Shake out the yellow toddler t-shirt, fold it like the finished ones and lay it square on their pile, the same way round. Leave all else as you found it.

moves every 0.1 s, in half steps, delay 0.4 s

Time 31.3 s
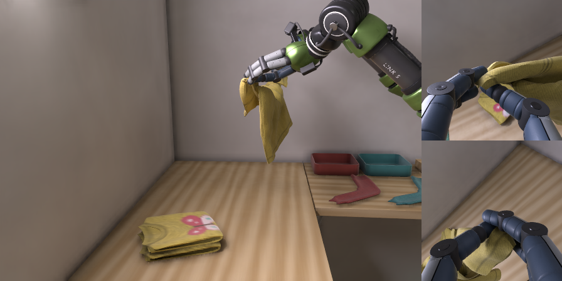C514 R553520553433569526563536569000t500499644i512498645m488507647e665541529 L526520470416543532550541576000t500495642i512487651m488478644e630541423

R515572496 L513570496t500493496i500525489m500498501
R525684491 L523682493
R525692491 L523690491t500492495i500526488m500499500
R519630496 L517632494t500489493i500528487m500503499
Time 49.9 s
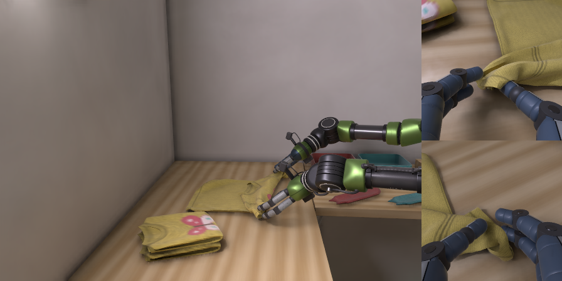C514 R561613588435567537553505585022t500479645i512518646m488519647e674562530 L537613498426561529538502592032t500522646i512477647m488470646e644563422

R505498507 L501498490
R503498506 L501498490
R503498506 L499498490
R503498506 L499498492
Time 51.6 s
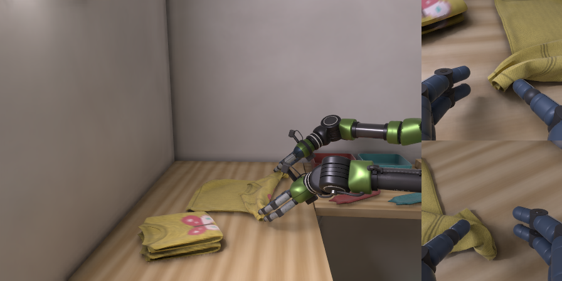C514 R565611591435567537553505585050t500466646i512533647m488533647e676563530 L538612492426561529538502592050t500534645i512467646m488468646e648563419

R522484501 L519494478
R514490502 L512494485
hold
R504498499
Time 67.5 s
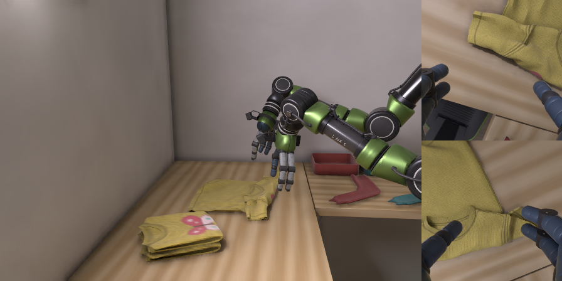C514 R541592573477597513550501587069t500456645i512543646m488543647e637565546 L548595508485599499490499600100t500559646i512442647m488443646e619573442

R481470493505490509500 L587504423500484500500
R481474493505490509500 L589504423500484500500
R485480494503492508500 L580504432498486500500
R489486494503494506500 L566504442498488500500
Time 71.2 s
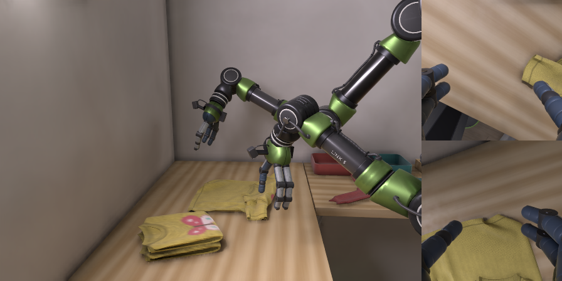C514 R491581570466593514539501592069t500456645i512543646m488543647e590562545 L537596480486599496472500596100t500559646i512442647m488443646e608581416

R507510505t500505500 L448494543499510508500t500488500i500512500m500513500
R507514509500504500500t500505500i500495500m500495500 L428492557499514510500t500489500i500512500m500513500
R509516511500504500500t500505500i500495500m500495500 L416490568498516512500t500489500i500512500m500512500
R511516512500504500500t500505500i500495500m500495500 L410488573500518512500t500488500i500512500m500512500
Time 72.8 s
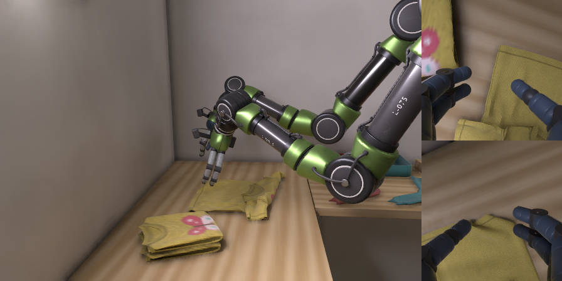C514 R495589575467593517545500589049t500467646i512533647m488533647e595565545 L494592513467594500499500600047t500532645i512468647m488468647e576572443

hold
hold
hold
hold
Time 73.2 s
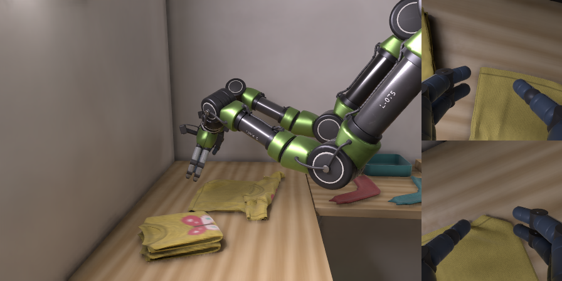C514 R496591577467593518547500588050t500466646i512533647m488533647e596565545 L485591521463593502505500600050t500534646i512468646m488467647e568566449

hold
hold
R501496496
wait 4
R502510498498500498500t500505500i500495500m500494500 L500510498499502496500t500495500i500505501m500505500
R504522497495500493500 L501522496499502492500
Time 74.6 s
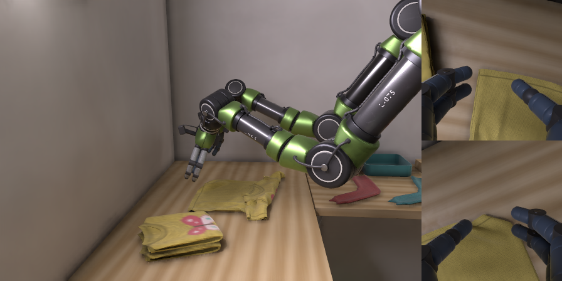C514 R496593576469594517547500588042t500470646i512529647m488529647e595565545 L484593521465594502506500600043t500530646i512471647m488471647e567565450

R505552495489500478500t500499501i500500501m500501501 L501554492497506475500t500501501i500500501m500500501
R503546496489500478500m500504501 L501548494497506475500
R503542496490500481500i500501501 L501544494499506478500
R502538498492500485500m500501500 L501538496498504484500i500499500m500499500
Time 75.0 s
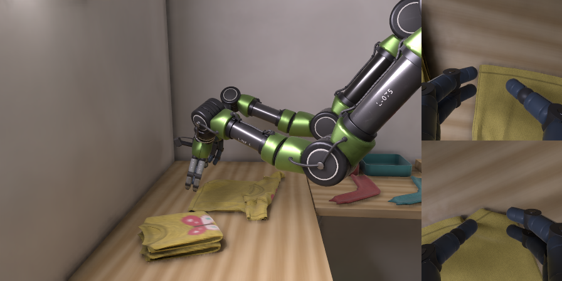C514 R497602575479597511547500588026t500479644i512522645m488521646e593563546 L484602520476597502509500600026t500521644i512479645m488478645e564563450

R502534498 L501536496500504488500t500501500
R502532498497500494500 L500530498
R502526498 L500528498501502494500
R500520498498500498500 L502522498501502496500
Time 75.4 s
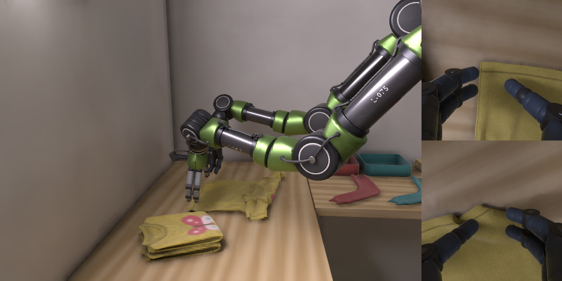C514 R497609575489599506547500588031t500476646i512524647m488523646e589560548 L484610519488599501512500599030t500524646i512477647m488477647e560560451

R500516498498500498500 L502516498
hold
hold
hold
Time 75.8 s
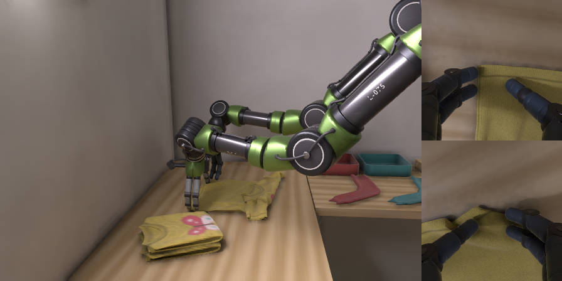C514 R497615575494600503547500588031t500475646i512524647m488524646e586557549 L484616519494600501513500599032t500525646i512476647m488476647e557558451

hold
R502502498t500505500i500496500m500497500 Lt500496500i500504500m500504500
Ri500495500m500496500 L502502498t500495500i500505500m500505500
Rt500506500i500495500 L502502500
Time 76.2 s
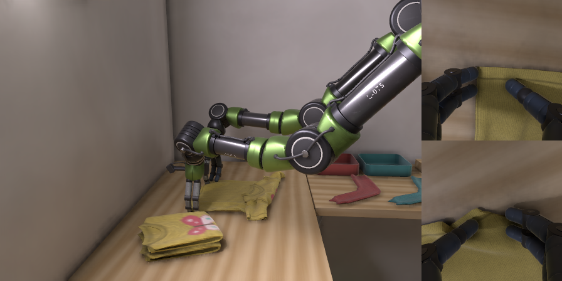C514 R497617575495600503547500588031t500475646i512524647m488524646e586556550 L485617519494600501514500599032t500525646i512476647m488476647e557558452

Rt500506500i500495500m500496501 Lt500495500i500505500m500505500
Rt500506500i500495500m500496501 Lt500495500i500505500m500505500
Rt500506500i500495500m500496500 Lt500495500i500505500m500505500
Rt500506500i500495500m500495500 Lt500495500i500505500m500505500
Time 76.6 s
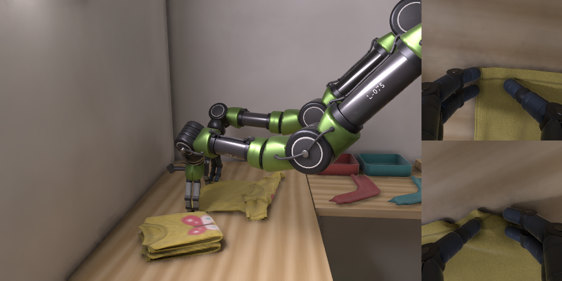C514 R497617575495600503547500588025t500479646i512521647m488522646e586556550 L485617519494600501514499599025t500522645i512480647m488479647e557558452

R503504496t500506500i500495500m500495500 Lt500495500i500505500m500505500
Rt500506500i500495500m500495500 L502502498t500495500i500505500m500505500
Rt500506499i500495500m500495500 L502502500t500495500i500505500m500505500
Rt500507499i500495500m500495500 Lt500495500i500506500m500505500
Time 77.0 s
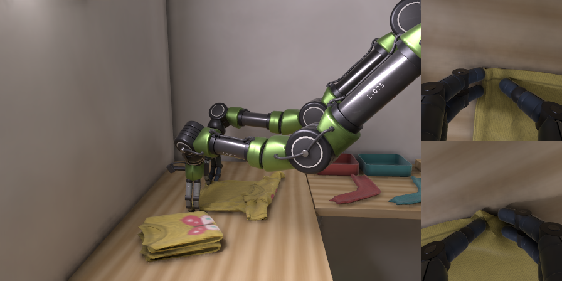C514 R497617575495600503547500588014t500485646i512515647m488518647e586556550 L485617519494600502514499599015t500517645i512485647m488485647e557558452

Rt500507499i500494500m500495500 Lt500494500i500506500m500505500
Ri500494499m500495500 Lt500499500i500506500m500506500
Rt500501499i500494499m500495500 Li500507499m500506499
Ri500493499m500495500 Lt500501499i500507499m500507499
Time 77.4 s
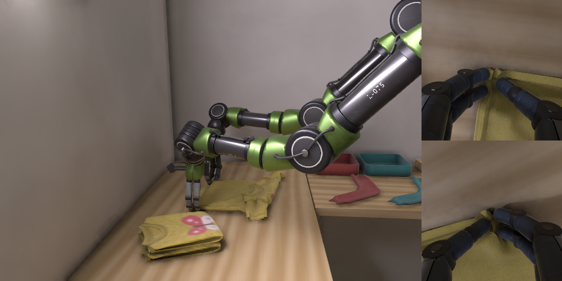C514 R497617575495600503547500588005t500490646i512511647m488514646e586556550 L485617520494600502514499599007t500513646i512490647m488490647e557557452

Rt500501499i500493499m500494500 Lt500493498i500505498m500505498
Rm500494500 Lt500482492i500512494m500512494
R502504498i500497499m500499500 Lt500472484i500519488m500519488
Rt500514494i500489495m500491496 Lt500470481i500523486m500522486
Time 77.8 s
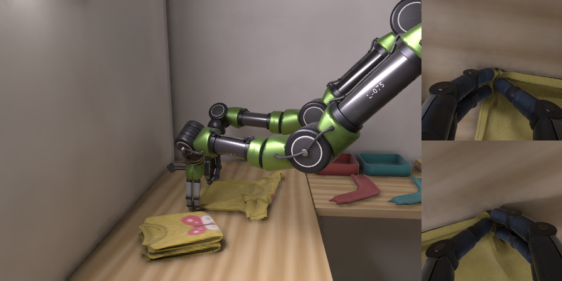C514 R497617575495600503547500588000t500492646i512507647m488510647e586556550 L485617520494600502514499599001t500512646i512495647m488494647e556557452

Rt500525486i500480489m500483491 Lt500471482m500521487
Rt500531480i500474485m500477487 Li500522487
Lm500520489
hold
R504498499m500480489 L502498498
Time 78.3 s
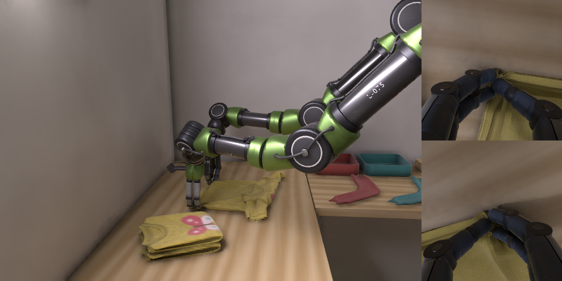C514 R497617575495600503547500588000t500491646i512505648m488507647e585556550 L485617520494600501514499599000t500509644i512497646m488498645e556557452

R506494497502500502500 L504494497500500502500
R511484495503500504500 L510484497499500504500
R515474494503500506500 L516474498501500508500
R519464492505500509500 L522464499501500510500
R523460491505500509500 L527458497501500510500
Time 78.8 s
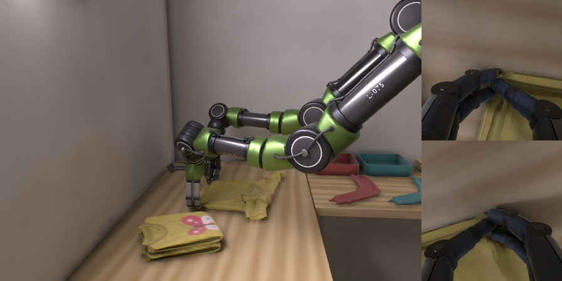C514 R497617575495600502547500588000t500494645i512504647m488504645e586556550 L485617520494600501514500599000t500509644i512497646m488498645e556557452

R528458490507500511500 L529456496502500512500
R528456490507502511500 L531456494502500512500
R530454490506502513500 L535454495502500514500
R534452490508502513500 L537452495502500514500
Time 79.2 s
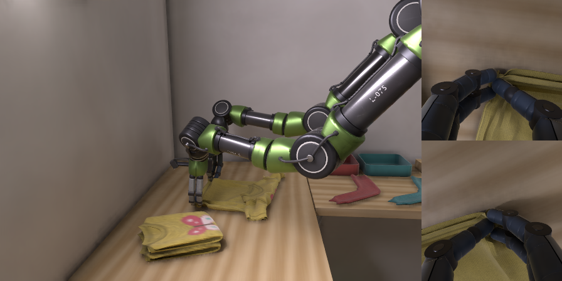C514 R499613574492600504547500588000t500494645i512503647m488504645e589560548 L487613520491600501514500599000t500509644i512497646m488499645e560560451

R540452489508504513500 L541450493502500516500
R544450490508504515500 L543450492502500516500
R546448488508504515500 L546448490502500516500
R550446489508504515500 L550448490502500516500
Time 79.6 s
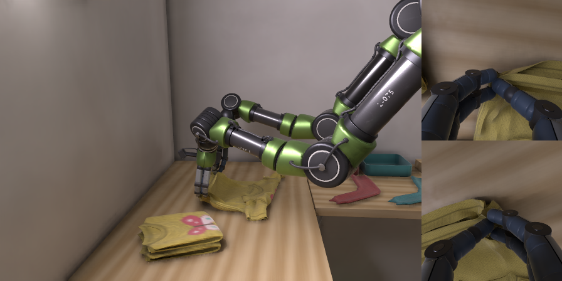C514 R503607573485599508548500588000t500494645i512503647m488504645e595565545 L491607519483599503514500599000t500509644i512497646m488499645e565565449

R554446489510504513500 L554446491502500516500
R558444490510504513500 L556444489502500516500
R556448491508504513500 L554448489502500516500
R547454492507502511500 L546456488502500514500
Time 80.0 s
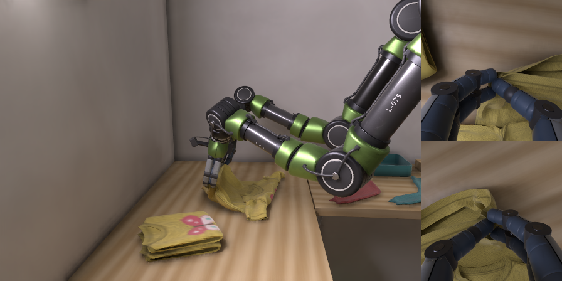C514 R511598571476596513550500587000t500494645i512503647m488504645e605571541 L499598518473596504514500599000t500509644i512497646m488499645e574570445

R535468495505502509500 L534468490
R519480494
L508490497
R502496498500500500500
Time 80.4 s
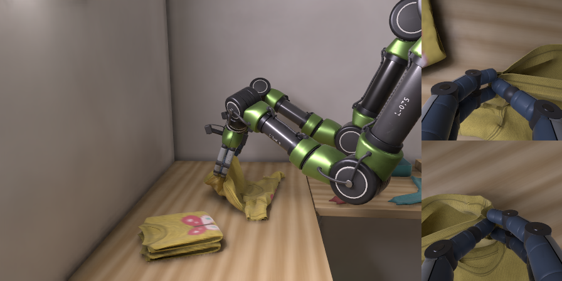C514 R518590571470594518551500586000t500494645i512503647m488504645e611574538 L506590517466594505514500599000t500509644i512497646m488499645e579572443

R502498498
hold
hold
hold
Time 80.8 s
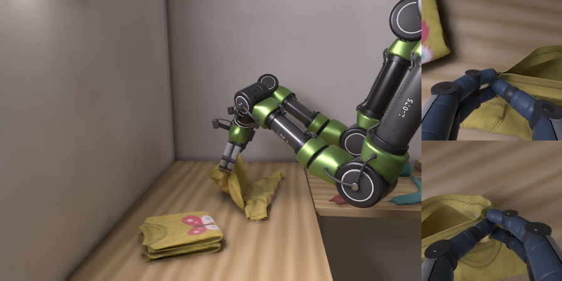C514 R521587570468593520552500586000t500494645i512503647m488504645e615576537 L509587516463593505514500599000t500509644i512497646m488499645e582574442

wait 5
R502496498
R500490498e498492502 L500492498e500492500
R500480498e498482502 L500482498e500482500
R500470498e498470500 L500468498e500470500
R502458498e500458500 L502458498e500458500
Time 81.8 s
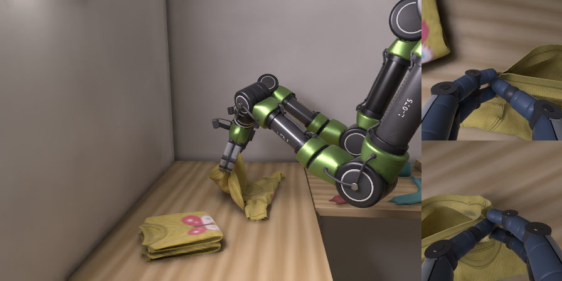C514 R521587570468593519552500586000t500494645i512503647m488504645e615575537 L509587517463593505514500599000t500509644i512497646m488499645e582574442

R502446498e498448502 L502446498e500450500
R502436498e496442501 L502436498e498444502
R502432498e494440503 L502432498e498442502
R502432498e494440503 L502432498e496440503
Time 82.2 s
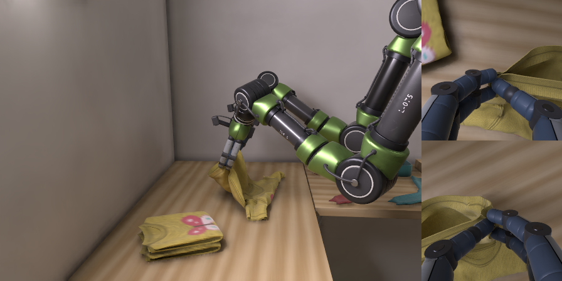C514 R521583570468593519552500586000t500494645i512503647m488504645e615572537 L509583517463593505514500599000t500509644i512497646m488499645e582570442

R502436498e496442501 L500436498e498442502
R500438498e496442501 L500438498e498442502
R500442498e498442500 L501442496e500444500
R500442498e498442500 L503442496e500442500
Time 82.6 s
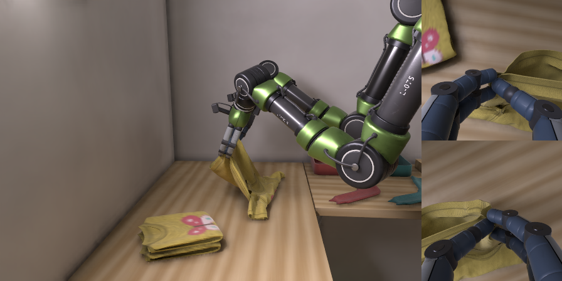C514 R521575570468593519552500586000t500494645i512503647m488504645e614565537 L509575517463593505514500599000t500509644i512497646m488499645e582563442

R502440498e498442500 L502440498e500442500
R502442498e500442500 L502442498e500442500
R502440498e498442502 L502440498e500442500
R502442498e498442500 L502442498e500442500
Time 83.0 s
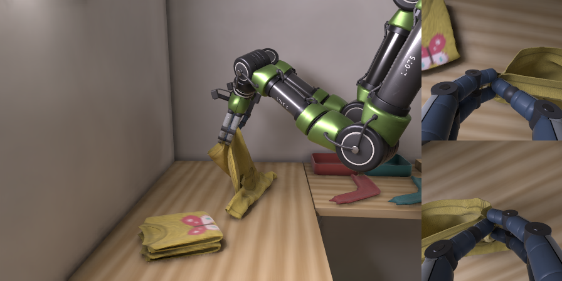C514 R521564570468593519552500586000t500494645i512503647m488504645e614554537 L509564517463593505514500599000t500509644i512497646m488499645e582552442

R502440498e498442502 L502440498e500442500
R502442498e498442500 L500442498e500442500
R502440498e498442502 L500440498e500442500
R502442498e498442500 L500444498e500442500
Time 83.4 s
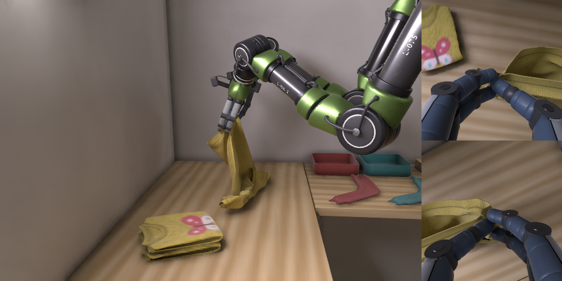C514 R521556570468593519552500586000t500494645i512503647m488504645e614547537 L509556517463593505514500599000t500509644i512497646m488499645e582545442

R500442498e498442500 L502442498e500442500
R500440498e498442502 L503440496e500442500
R502440498e498442502 L503440496e500442500
R502440498e498442502 L503440496e500442500
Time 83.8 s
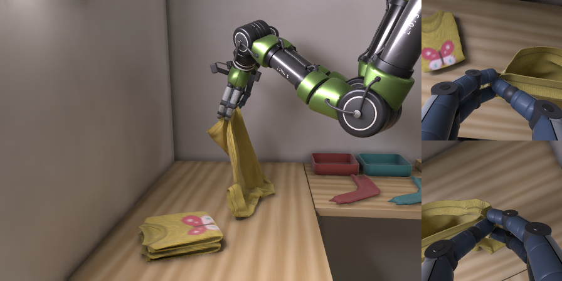C514 R521547570468593519552500586000t500494645i512503647m488504645e614538537 L509547517463593505514500599000t500509644i512497646m488499645e582536442

R503440496e498442500 L502442498e500442500
R503442496e498442500 L502442498e500442500
R503442496e498442500 L500442498e500442500
R502442498e498442500 L500442498e500442500
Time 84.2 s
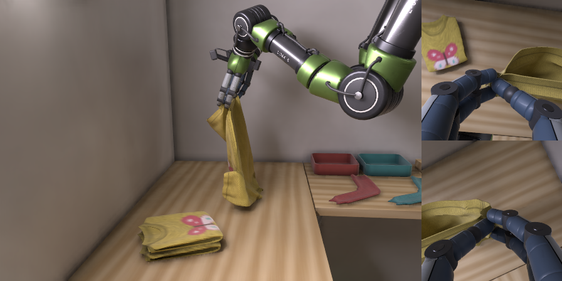C514 R521538570468593519552500586000t500494645i512503647m488504645e614529537 L509538517463593505514500599000t500509644i512497646m488499645e582527442

R500448498e500442500 L500448498e500444498
R500456498e502446498 L502456498e503448496
R502468498e502460498 L502468498e503460496
hold
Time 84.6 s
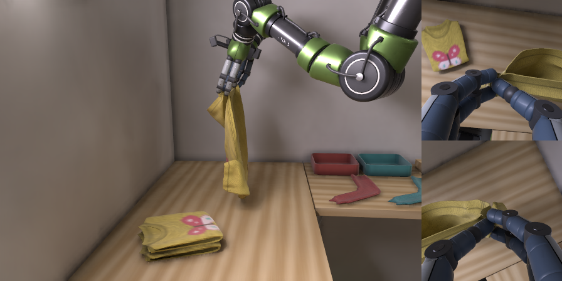C514 R521529570468593519552500586000t500494645i512503647m488504645e614520537 L509529517463593505514500599000t500508644i512497646m488499645e582518442

hold
hold
hold
L503496496
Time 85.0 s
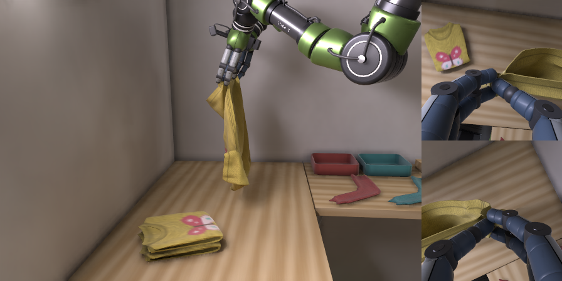C514 R521523570468593519552500586000t500494645i512503647m488504645e615512537 L509523517463593505514500599000t500508644i512497646m488499645e582510442

R513496496500500502500 L513496494502500502500
R527494494501498504500 L525496491501498504500
R546494490501496508500 L544496490503498506500
R562494486500496512500 L560494488503498508500
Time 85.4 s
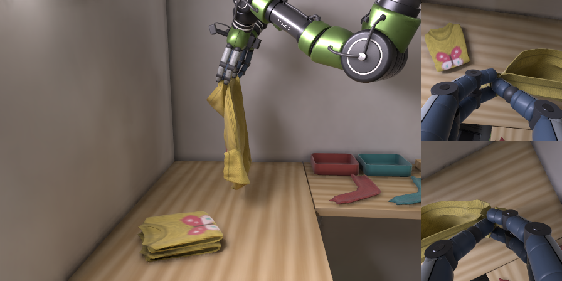C514 R521523570468593519552500586000t500494645i512503647m488504645e615511537 L509522517463593505514500599000t500508644i512497646m488499645e582509442

R571494485500496512500 L569494485503496510500
R575494484500496514500 L575494486503496510500
R577494486500496514500 L573494483503496510500
R575496486500494514500 L573496485503496508500
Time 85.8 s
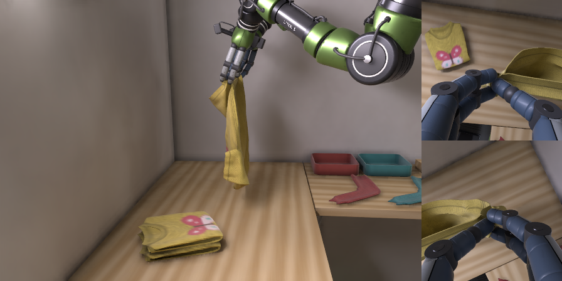C514 R526522569464592519550502586000t500494645i512503647m488504645e620512534 L514522516461592506513499599000t500508644i512497646m488499645e586511439

R575496486500494512500 L573496485503496508500
R575496484500494512500 L573496485505496509500
R577496484500496512500 L573494483505498511500
R577494484500496514500 L575494484505498511500
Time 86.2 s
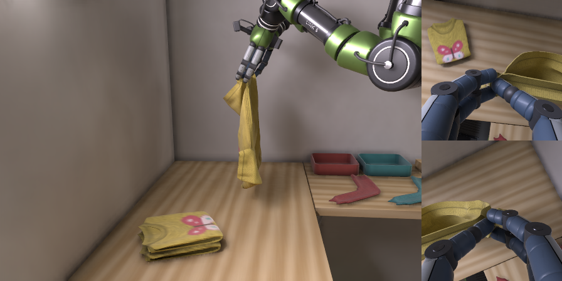C514 R536521568458589518548505587000t500494644i512503647m488504645e629515530 L524521514456590506512499599000t500508644i512497646m488499645e593513435

R577494484500494514500 L575494484503496510500
R575494486500494514500 L575496484503496508500
R575496486500494512500 L573496485503496508500
R573496485500496512500 L571496485503496508500
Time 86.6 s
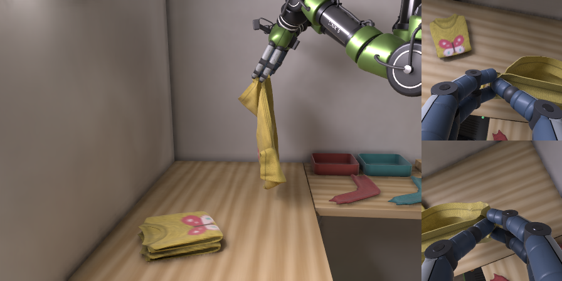C514 R548521566451586517545508589000t500494644i512503647m488504645e640516523 L535521512451587507510497599000t500508644i512497646m488499645e600515428

R564496486501496510500 L560496488503498508500
R552496489501496508500 L550496489503498506500
R533498492
L517498496
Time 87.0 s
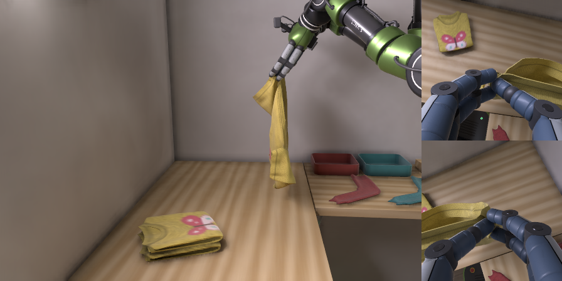C514 R560520564444582515542512590000t500494644i512503647m488504645e648515515 L546520510447584508508496600000t500508644i512497646m488499645e606516421

R506500497500500502500
hold
L502500498500500502500
hold
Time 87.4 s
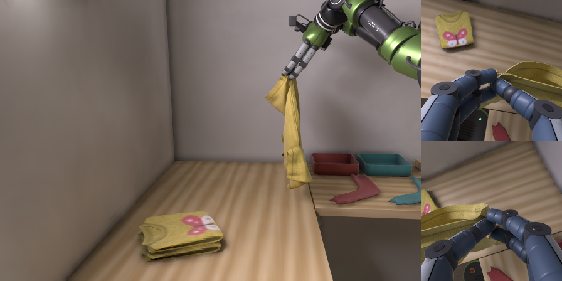C514 R567520562440579514539513591000t500494644i512503647m488504645e653514506 L554520509444582508507495600000t500508644i512497646m488499645e608516415

hold
hold
L502498498
hold
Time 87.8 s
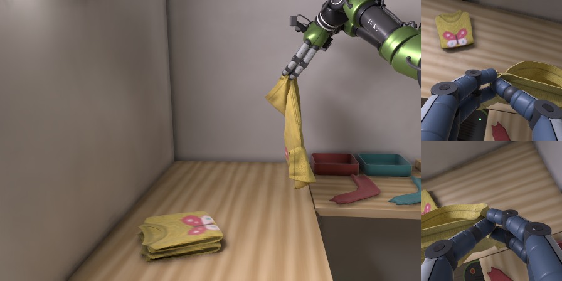C514 R567520562440579514539514591000t500494644i512503647m488504645e653514506 L554520509443582508507495600000t500508644i512497646m488499645e608516415

hold
hold
hold
hold
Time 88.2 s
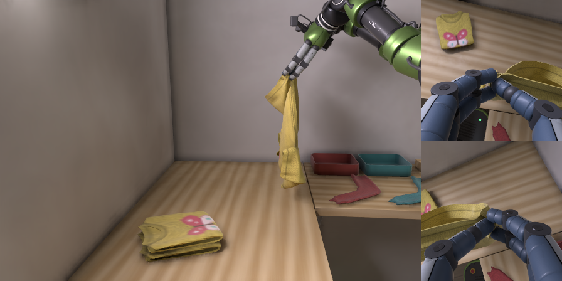C514 R567520562440579514539514591000t500494644i512503647m488504645e653514506 L554520509443582508507495600000t500508644i512497646m488499645e608516415

hold
hold
hold
hold
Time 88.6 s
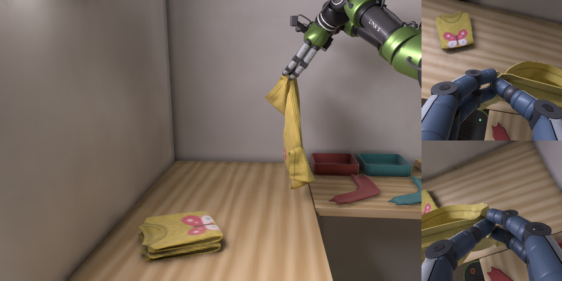C514 R567520562440579514539514591000t500494644i512503647m488504645e653514506 L554520509443582508507495600000t500508644i512497646m488499645e608516415

hold
hold
hold
hold
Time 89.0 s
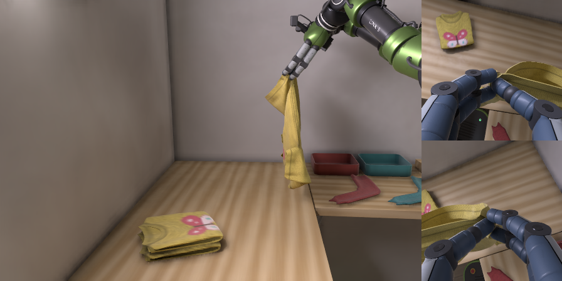C514 R567520562440579514539514591000t500494644i512503647m488504645e653514506 L554520509443582508507495600000t500508644i512497646m488499645e608516415

hold
hold
hold
hold
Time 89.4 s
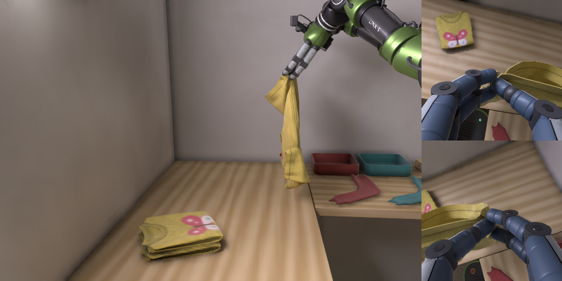C514 R567520562440579514539514591000t500494644i512503647m488504645e653514506 L554520509443582508507495600000t500508644i512497646m488499645e608516415

hold
hold
hold
hold
